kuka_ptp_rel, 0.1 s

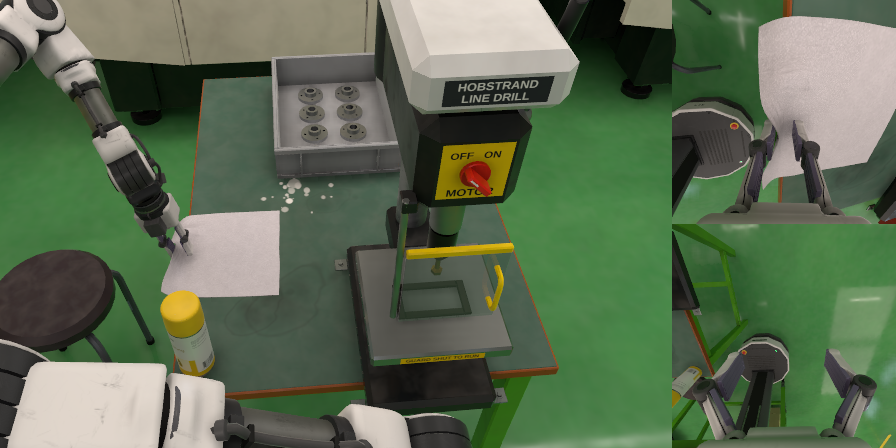R joints 128 0 65 0 -63 0, 680 -247 1047, 0 0 -100, 0 -100 0, 96. L joints 131 79 129 -137 -41 -23, 345 450 764, 23 -1 -97, 97 0 23, 22. Torso joints 663. Camera 592 -428 1732, 6 69 -72, 100 -9 0

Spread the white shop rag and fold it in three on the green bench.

R: PTP_REL {A1 -0.02, A2 0.01, A3 -0.06, A4 0.00, A5 -0.05, A6 -0.01}
L: PTP_REL {A1 -1.96, A2 -4.49, A3 -0.96, A4 3.16, A5 2.18, A6 0.97}
L: GRIP(62.1)
